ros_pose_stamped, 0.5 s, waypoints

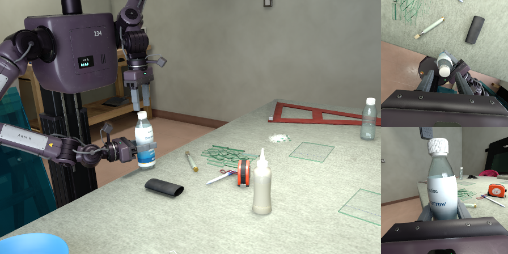R 392 -1 90, 42 91 0, 91 -42 0, 48. L 384 -17 232, 0 0 -100, 24 -97 0, 52. Camera 1279 -873 552, -60 74 -32, 79 61 -5
right_pose: {position: {x: 0.3917, y: -0.0006, z: 0.0904}, orientation: {x: -0.594, y: -0.381, z: -0.598, w: 0.380}}
right_gripper: {position: 0.0479}
left_pose: {position: {x: 0.3842, y: -0.0169, z: 0.2316}, orientation: {x: -0.993, y: -0.120, z: 0.001, w: 0.001}}
left_gripper: {position: 0.0524}

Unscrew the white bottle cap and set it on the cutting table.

right_pose: {position: {x: 0.3915, y: -0.0006, z: 0.0898}, orientation: {x: -0.595, y: -0.382, z: -0.597, w: 0.379}}
right_gripper: {position: 0.0441}
left_pose: {position: {x: 0.3840, y: -0.0169, z: 0.2152}, orientation: {x: -0.993, y: -0.120, z: -0.003, w: -0.003}}
